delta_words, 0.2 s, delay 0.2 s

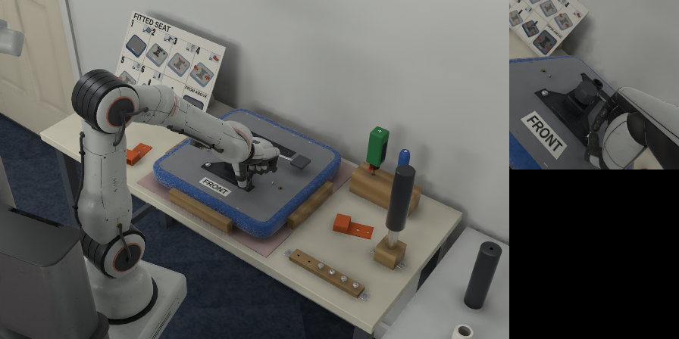R -9 1210 1410, 2 100 6, 43 -6 90, 0, tips 24 54 154, 26 78 157, 9 63 91, -15 60 81, -31 59 74. Base. Camera 1298, 0 64 77, 100 0 0

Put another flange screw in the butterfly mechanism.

R down 6 near 1 tipaway 2t500503499i500497499m500500500r500500500l501500500 B500500500
